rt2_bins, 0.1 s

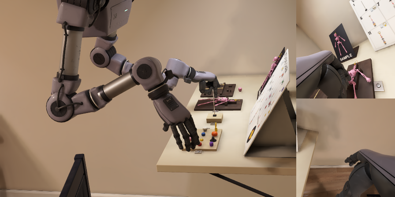R 326 -305 162, -8 23 -97, 84 -50 -19, 96, tips 15 -12 123, 26 105 124, 5 106 125, -16 106 122, -40 102 103. L 336 376 55, 30 17 -94, -82 -46 -34, 0, tips 21 -44 80, 20 -47 125, 5 -43 75, -11 -40 66, -27 -38 59. Base. Camera 628 -1578 724, -28 91 -32, 96 26 -11

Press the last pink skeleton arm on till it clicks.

0 128 128 128 128 128 128 0 128 128 128 128 128 128 128 128 128 128 128 128 128 128 128 128 128 128 128 128 128 255 128 128 128 128 128 128 128 128 128 128 128 128 128 128 128 128 128 128
